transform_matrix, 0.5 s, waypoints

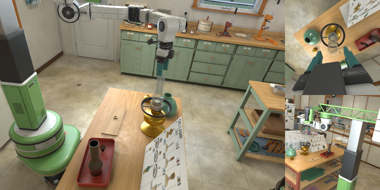R 874 -228 415, 4 -1 -100, -38 -92 -1, 71. Base. Camera 782 -1097 840, 0 83 -56, 99 6 9
matrix: 0.922 -0.385 0.038 0.874 -0.385 -0.923 -0.008 -0.228 0.038 -0.008 -0.999 0.415; gripper: 0.071
base: 0.000 0.000 0.000

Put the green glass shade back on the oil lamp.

matrix: 0.912 -0.269 0.310 0.830 -0.275 -0.961 -0.025 -0.167 0.305 -0.062 -0.950 0.406; gripper: 0.080
